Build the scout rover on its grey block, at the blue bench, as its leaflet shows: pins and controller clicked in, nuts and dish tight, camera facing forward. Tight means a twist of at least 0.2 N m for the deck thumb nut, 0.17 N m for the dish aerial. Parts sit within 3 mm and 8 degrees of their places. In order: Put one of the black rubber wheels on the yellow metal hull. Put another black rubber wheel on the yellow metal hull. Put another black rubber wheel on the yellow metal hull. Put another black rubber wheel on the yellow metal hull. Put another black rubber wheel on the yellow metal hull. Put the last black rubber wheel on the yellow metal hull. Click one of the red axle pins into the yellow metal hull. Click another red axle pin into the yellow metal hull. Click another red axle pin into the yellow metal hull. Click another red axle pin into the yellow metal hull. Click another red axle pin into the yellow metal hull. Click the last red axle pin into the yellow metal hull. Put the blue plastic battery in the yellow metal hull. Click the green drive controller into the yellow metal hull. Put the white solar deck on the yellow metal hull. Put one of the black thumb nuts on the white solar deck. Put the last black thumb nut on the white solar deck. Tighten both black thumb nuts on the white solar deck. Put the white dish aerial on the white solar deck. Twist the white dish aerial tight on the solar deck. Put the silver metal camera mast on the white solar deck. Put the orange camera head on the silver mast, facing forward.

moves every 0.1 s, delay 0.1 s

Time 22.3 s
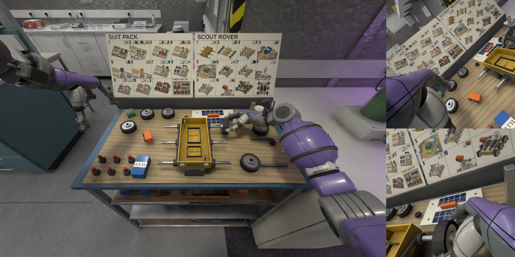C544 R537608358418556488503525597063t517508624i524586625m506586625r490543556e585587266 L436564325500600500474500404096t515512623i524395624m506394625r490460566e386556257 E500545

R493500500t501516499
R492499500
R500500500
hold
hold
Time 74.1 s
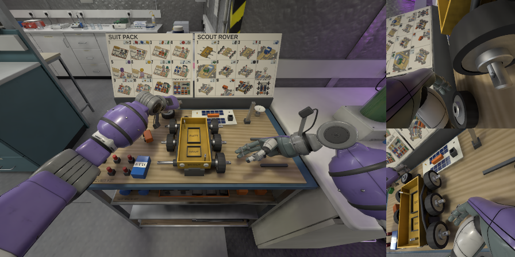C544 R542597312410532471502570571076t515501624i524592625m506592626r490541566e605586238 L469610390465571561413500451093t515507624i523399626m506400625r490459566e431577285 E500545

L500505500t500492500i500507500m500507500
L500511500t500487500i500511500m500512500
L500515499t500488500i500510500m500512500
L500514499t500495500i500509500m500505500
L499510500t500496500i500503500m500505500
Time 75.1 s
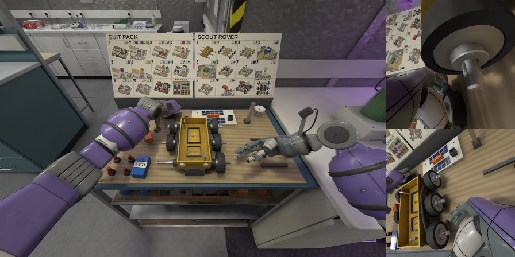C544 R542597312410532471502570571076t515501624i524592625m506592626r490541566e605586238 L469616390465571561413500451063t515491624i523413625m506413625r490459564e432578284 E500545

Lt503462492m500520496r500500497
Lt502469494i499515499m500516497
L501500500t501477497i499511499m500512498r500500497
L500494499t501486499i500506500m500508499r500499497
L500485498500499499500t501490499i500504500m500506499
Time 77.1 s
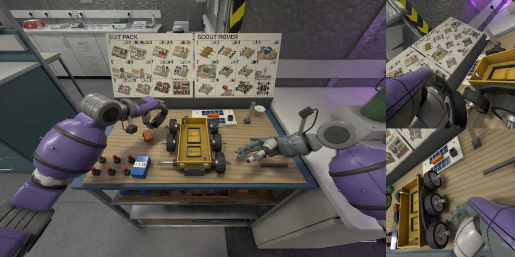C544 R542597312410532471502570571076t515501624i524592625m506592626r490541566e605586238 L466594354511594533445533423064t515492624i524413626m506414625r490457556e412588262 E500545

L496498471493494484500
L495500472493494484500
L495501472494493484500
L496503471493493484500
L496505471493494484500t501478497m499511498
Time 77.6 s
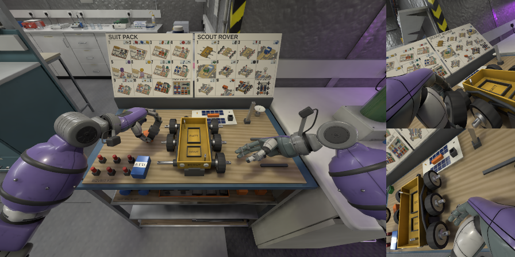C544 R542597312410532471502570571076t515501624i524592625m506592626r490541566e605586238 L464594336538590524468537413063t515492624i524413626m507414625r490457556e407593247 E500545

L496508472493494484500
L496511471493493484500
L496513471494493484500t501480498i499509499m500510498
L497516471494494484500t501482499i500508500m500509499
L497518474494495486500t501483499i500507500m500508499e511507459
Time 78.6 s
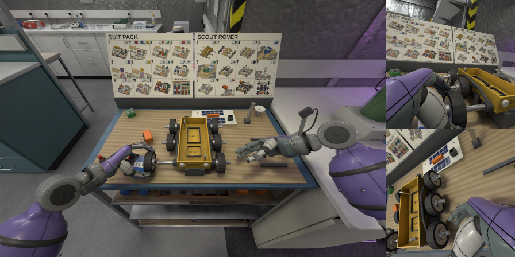C544 R542597312410532471502570571076t515501624i524592625m506592626r490541566e605586238 L463607313570569519500526404064t515492624i523413626m506414625r490457556e412600210 E500545

Lt501479498i500509500m500510498
Lt501477497i500511499m500512498
Lt501475497
L501500501500501500500t501476497i499511500
L502500501500503499500t501478497i499510500m500511498
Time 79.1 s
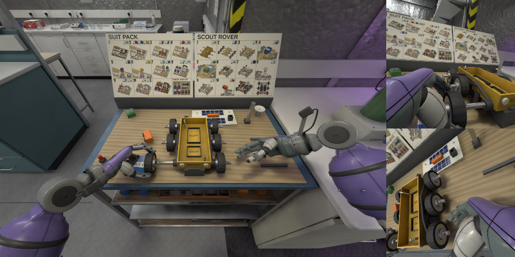C544 R542597312410532471502570571076t515501624i524592625m506592626r490541566e605586238 L463608312570569519500527404063t515492624i524414625m506414625r490457556e412600209 E500545

L503500501t501479498i499509500
L504499500t501480499m500510499
L506499500t501482499i500508500m500509499
R500500500 L506499500t501483499
L506500500t502479498i500509500m500511498
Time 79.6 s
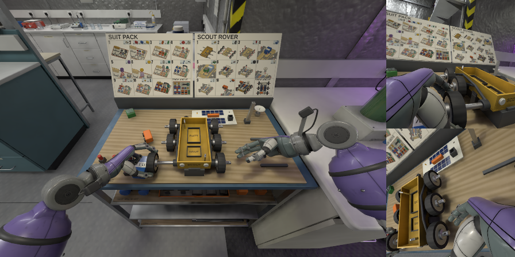C544 R542597312410532471502570571076t515501624i524592625m506592626r490541566e605586238 L465608313571568517498527404064t515492625i523413625m506414625r490457556e412600211 E500545

L506500500t502475497i499511500m500512498
L506500500
L506500500
L506500500
L506499500
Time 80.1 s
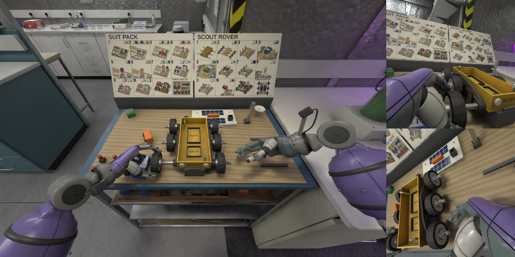C544 R542597312410532471502570571076t515501624i524592625m506592626r490541566e605586238 L469608313571568517498527404063t515492624i523413626m506414625r490457556e414601211 E500545

L506499500
L506500500
L505500500
L505500500
L506499500
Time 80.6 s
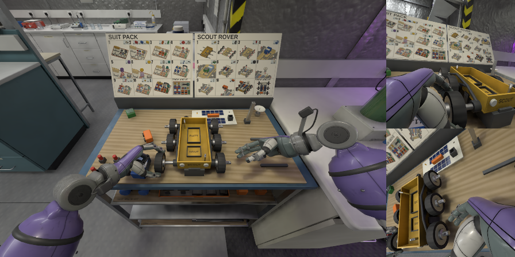C544 R542597312410532471502570571076t515501624i524592625m506592626r490541566e605586238 L472608313571568517498526404063t515492624i523413626m506414625r490457556e416602212 E500545

L506499500t503476497
L506500500
L506500499
L506500499
L505500500
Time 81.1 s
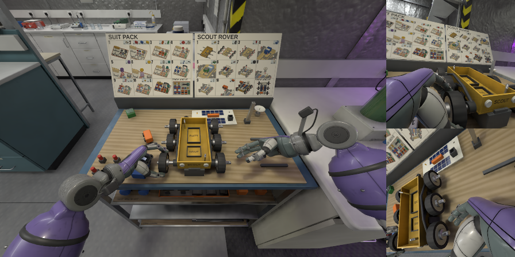C544 R542597312410532471502570571076t515501624i524592625m506592626r490541566e605586238 L475608312571568517498527404063t516492624i523413626m506414625r490457556e419604212 E500545

L506499500t502478497
L506500500
L506500500t501479498i500510500m499511499
L505499500t501481499i500509500m499510499
L503499500t501482499i500508500m500509499
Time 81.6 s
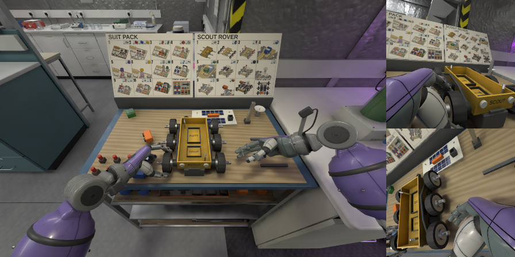C544 R542597312410532471502570571076t515501624i524592625m506592626r490541566e605586238 L478608313571568517498526404064t516492624i524413626m506414625r490457556e421605213 E500545

hold
Lt502477497i499510499m500511498
Lt502473496i499512499m500513497
L502500500t502477497i499510499m500511498
Lt501490500i500504501m500505500
Lt500501500i501499500m500499500
L501500499500501500500t500501500i501499500m500499500
L500499499t500502500i500498500m500498500
L498498499t501502500i500498500m500498500
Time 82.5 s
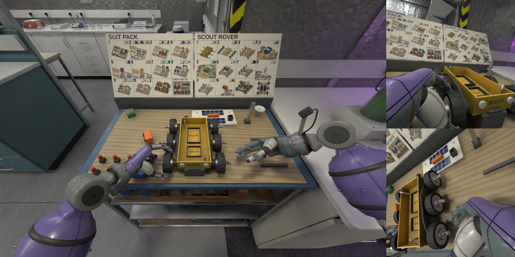C544 R542597312410532471502570571076t515501624i524592625m506592626r490541566e605586238 L479608312571568517498527404067t514494624i524412625m506412625r490457556e422605213 E500545

L496495499t501505500i500496500m500496500
L492492498m501496500r500502504
L488489497t500503500i500498500r500503506
L485486495r500502508
L482483494
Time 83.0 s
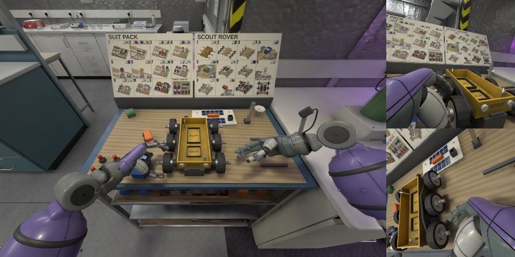C544 R542597312410532471502570571076t515501624i524592625m506592626r490541566e605586238 L475604311571568517498527404076t515499624i524408625m506407625r490459561e418604213 E500545

L480482492r500500504
L480481489
L483483489e489491490
L487486491e493494492
L493493495e495496496
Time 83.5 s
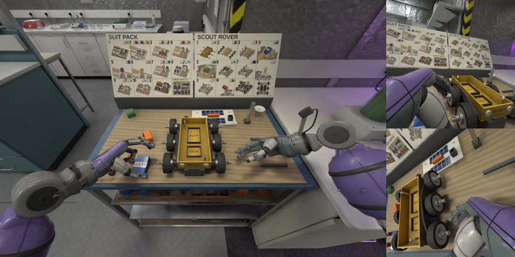C544 R542597312410532471502570571076t515501624i524592625m506592626r490541566e605586238 L465595307571568517498527404077t515499624i523408625m507407625r490460566e410598209 E500545

hold
L500500500
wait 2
Lt500501500i500498500m499504500
Lt500504500i497494500m498518494
Lt500509500i494490500m499542475
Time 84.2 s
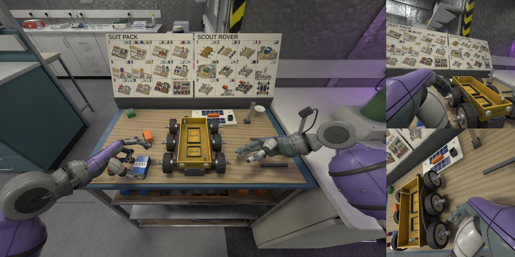C544 R542597312410532471502570571076t515501624i524592625m506592626r490541566e605586238 L464594306571568517497527404077t515500624i523407626m506410625r490460566e409597208 E500545

Lt500511499i493489498m500542458
Lt500509498i496493498m499528460
Li496495499m500510474
Li498499499
Lt500501500m501500495
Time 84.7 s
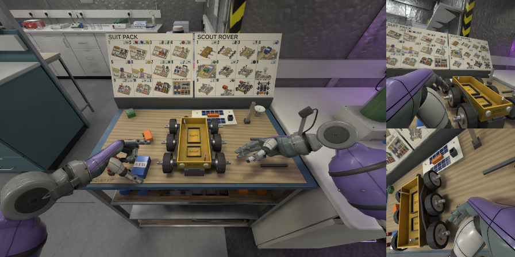C544 R542597312410532471502570571076t515501624i524592625m506592626r490541566e605586238 L464594306571568517497527404072t515512623i516394624m506456578r490460566e409597208 E500545

hold
hold
L498500502499499503500t500490501i499503500
L496501504498498506500t500488501i499508500
L494501505498498510500t500488501i500510500
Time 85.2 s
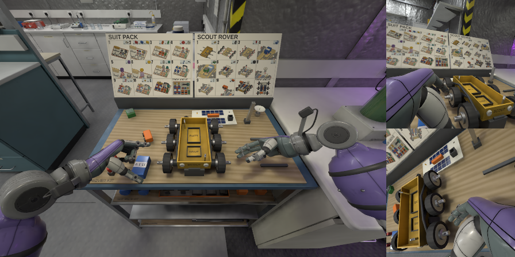C544 R542597312410532471502570571076t515501624i524592625m506592626r490541566e605586238 L463594306569570517498526403064t515507624i515402626m506456574r490460566e409597209 E500545

L492502506497499513500t500489500
L491502508497498515500t500487500i500508499
L490502510496498517500t500487500i500511500
L489502510496497518500t500488500i500511500
L489503510496497518500t500489500i500512500
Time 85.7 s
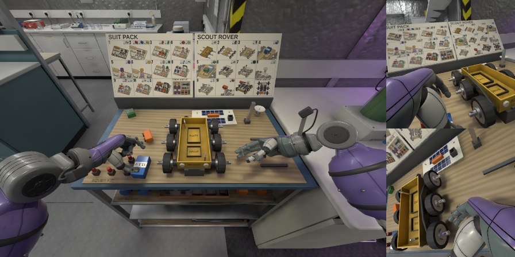C544 R542597312410532471502570571076t515501624i524592625m506592626r490541566e605586238 L458595310548586514495519402037t515488624i515418626m506456574r490460566e404595219 E500545

L489504510496497518500t500490500i500510500
L489504510496498518500i500505500
L490504510496498518500t500499500i500504500
L490503510496498518500
L490504510496497518500t501494499i501510498m500500499r500500499
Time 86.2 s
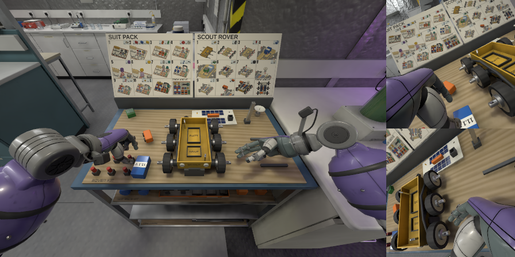C544 R542597312410532471502570571076t515501624i524592625m506592626r490541566e605586238 L451598315517598509495510401021t515478624i515429626m507456574r490460566e399590234 E500545

L490504510496497518500t500499500i500501500m499500500r500500501
L491505510496498517500t500494499i500505499r501500500
L491507510496498517500t499502501i499496501m500500501r500500501
L491509508497498515500
L493510507498498513500t500502501
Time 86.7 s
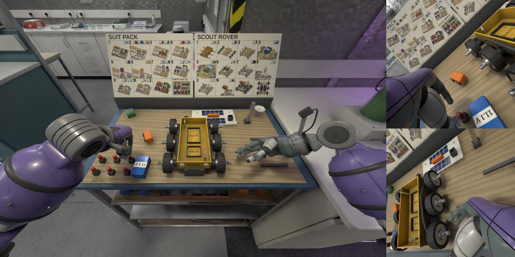C544 R542597312410532471502570571076t515501624i524592625m506592626r490541566e605586238 L445601320485599502498502400016t515475624i515432625m506456574r490460566e401587248 E500545

L495513505498499509500
L497514502499500505500i500499500
L499510501
hold
hold
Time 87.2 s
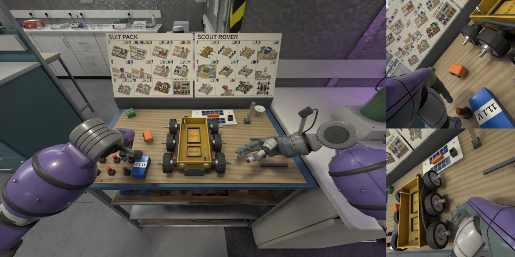C544 R542597312410532471502570571076t515501624i524592625m506592626r490541566e605586238 L442607322474597500499500400019t515476625i515430626m506456575r490460566e403588250 E500545

hold
L500506499t500493500i500506500
L501511499500499500500
L501513499t500494500i500506500
L500511500t500494500i500506500
L500507500t500495500i500506500
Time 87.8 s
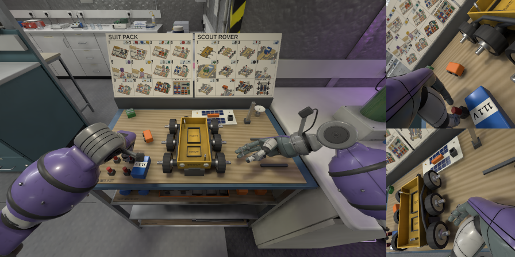C544 R542597312410532471502570571076t515501624i524592625m506592626r490541566e605586238 L442610322474597500500500400010t515470625i515435626m506456574r490460566e403589249 E500545

Lt500494500i501506500
Lt500494500i501507500
Lt500497499i500503499
Lt501493497i501507497m500500498r500500499
Lt501489496i502511496m500500497r500500497
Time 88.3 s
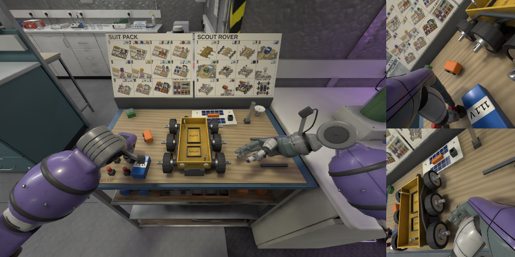C544 R542597312410532471502570571076t515501624i524592625m506592626r490541566e605586238 L442612322474597500500500400002t515465625i516441627m506456575r490460566e403589248 E500545

Li502511496
Lm500500497r500500497
Lm500500497r500500497
Lm500500497
Lm500500497r500500497
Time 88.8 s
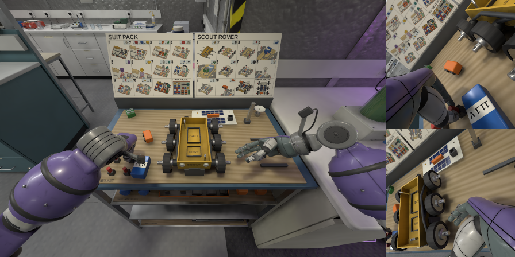C544 R542597312410532471502570571076t515501624i524592625m506592626r490541566e605586238 L442612322474597500500500400001t515465625i516442625m506456570r490460562e403589248 E500545

hold
L500499500m500500497r500499497
L500493500
L500487500m500500497r500499498
L501483500
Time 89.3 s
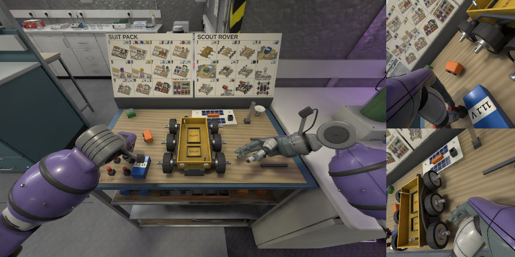C544 R542597312410532471502570571076t515501624i524592625m506592626r490541566e605586238 L442611322474597500500500400001t515465625i516442625m507456566r490459558e403589248 E500545

L501481500m500500497r500499498
L504477499501500500500
L510473497
L525479493502500500500
L538487489502500500500
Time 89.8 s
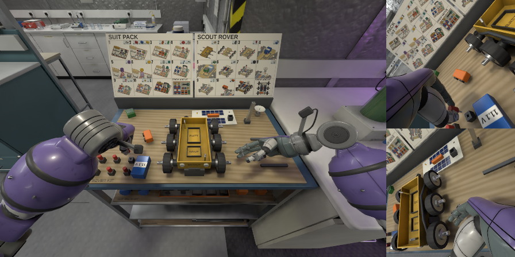C544 R542597312410532471502570571076t515501624i524592625m506592626r490541566e605586238 L446598321474597501500501400001t515465625i516442625m507456563r490458556e405587254 E500545

L541494488e523502523
L539495490501501500500e503477533
L536496491e488452543
L533496490e490439548
L528498491500499499500t502489497m500499500r500499500e501446541
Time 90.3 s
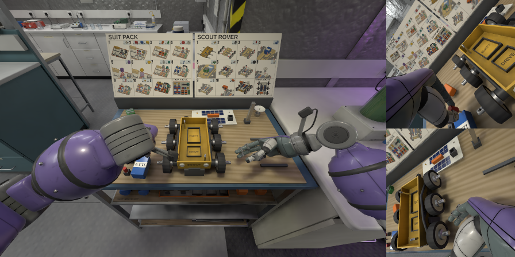C544 R542597312410532471502570571076t515501624i524592625m506592626r490541566e605586238 L465595316474596505499505400001t515465625i516442625m507456563r490458556e410579270 E500545

L518505494e505471522
L509511497e504494506
L503508499
hold
L500500500
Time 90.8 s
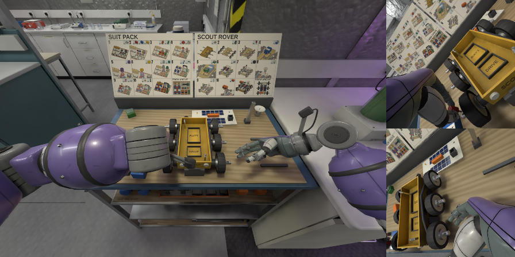C544 R542597312410532471502570571076t515501624i524592625m506592626r490541566e605586238 L473598313474597505500505400002t515465625i516442625m507455563r490457556e411566281 E500545

hold
L500501500499500500500
L500502500498500500500
L500503500498500501500
L500504500
L500505500
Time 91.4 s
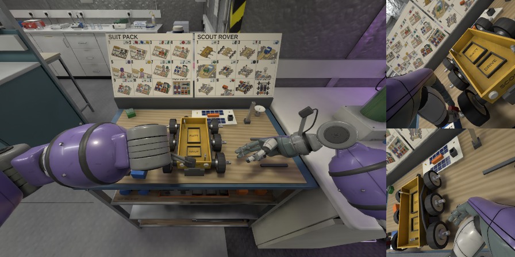C544 R542597312410532471502570571076t515501624i524592625m506592626r490541566e605586238 L473599313474596502500502400002t515465625i516442625m507455563r490457556e411566281 E500545

L500505500
L500505501
L500505501
L500506500
L499507499
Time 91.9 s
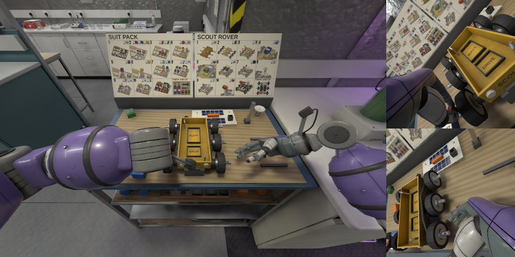C544 R542597312410532471502570571076t515501624i524592625m506592626r490541566e605586238 L473601313474596502500502400002t515465625i516442625m507455563r490457556e411567280 E500545

L499507499
L500504500
hold
hold
Lt503489496i501510497
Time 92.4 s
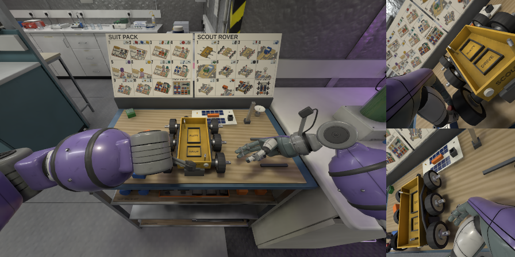C544 R542597312410532471502570571076t515501624i524592625m506592626r490541566e605586238 L473602313474596503500503400002t514465625i516442625m507455563r490457556e411568280 E500545

L500504500t504482493i502516494m500500501r500500501
L500505499501500500500t506473489i505525489
L500506499t505473488i505527487
L499507499501501500500
L499508499501501500500m500500499r500500499
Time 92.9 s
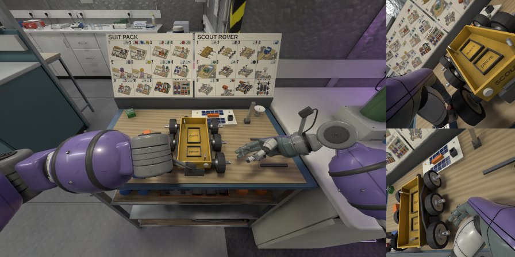C544 R542597312410532471502570571076t515501624i524592625m506592626r490541566e605586238 L473603313474596504500504400000t514463624i516442625m507455564r490457557e411569280 E500545

L499509499t507474488
L500510498500501500500
L500511498500501500500
L499510499500500500500t505474489i504528487
hold
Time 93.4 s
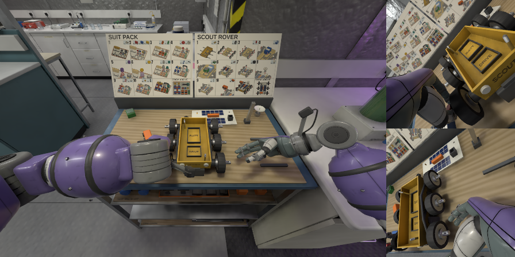C544 R542597312410532471502570571076t515501624i524592625m506592626r490541566e605586238 L473604313474596507498507400000t513463623i517442625m507455563r490457556e410569279 E500545

hold
L499505499t505480492i503521491
L499504499499501501500t502493498i501507498
L499502499t501501500i500499500
L500499499t501501500i500499500
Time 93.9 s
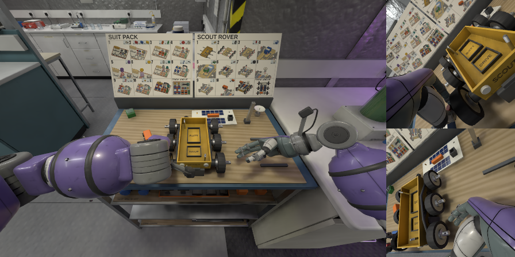C544 R542597312410532471502570571076t515501624i524592625m506592626r490541566e604586238 L473604313474596507498507400000t511463623i517441626m507455563r490457556e410569278 E500545

L500497499499500500500t501502500i500499500
L499494500t500502500i500499500
L497489501t500506500i499495499m500500502r500501502
L493486501t502511500i499489499m500501506r500501505
L483490503499499500500i499491500r500501505e484487495
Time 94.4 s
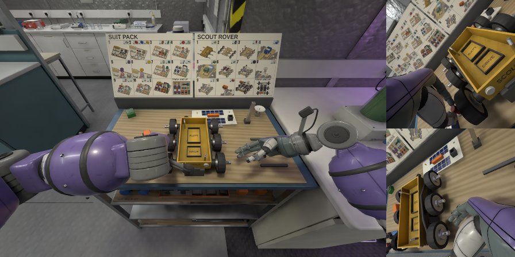C544 R542597312410532471502570571076t515501624i524592625m506592626r490541566e605586238 L472602313474596506498506400005t512466623i517438626m507455563r490457556e410568279 E500545

L471496506t502507501i499495500m499500506r500501505
L461501509498500500500t501503501m499500506r500501505
L456503509498500500500m500501505r500501504
L453503510498500500500t501500500m500500502r500501503
L454503510498500500500m500500502
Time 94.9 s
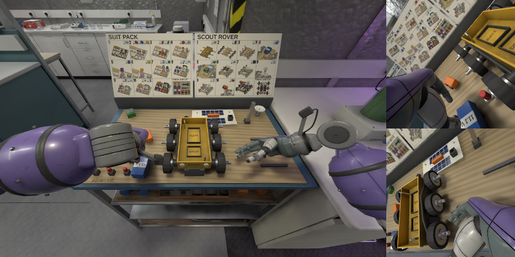C544 R542597312410532471502570571076t515501624i524592625m506592626r490541566e605586238 L454600316473596504499503400019t514477624i515429625m506457573r490459565e396561270 E500545

L454502510498499500500
L455503509r500500501e477479470
L461506508499500499500
L470510506499500499500
L483513503499500500500
